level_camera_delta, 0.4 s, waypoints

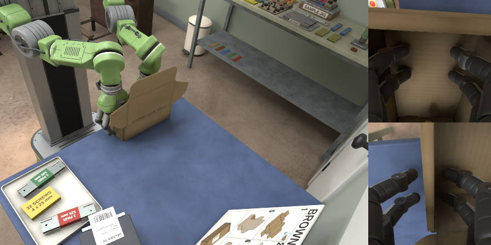R -123 664 600, 7 99 -7, 73 0 68, 29, tips 18 -22 146, 18 23 146, -18 23 146, -18 -22 146. L -36 683 713, 0 100 0, 71 0 -70, 51, tips 19 33 146, 18 -34 146, -18 -34 147, -18 35 147. Base. Camera 700, 11 71 70, 99 -16 0

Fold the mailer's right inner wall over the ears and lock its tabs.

R500486506486498488501t500500500i500500501m500500500r500499501 L499509502501499500503t499502501i500498501m500499500r500500501 B500500500
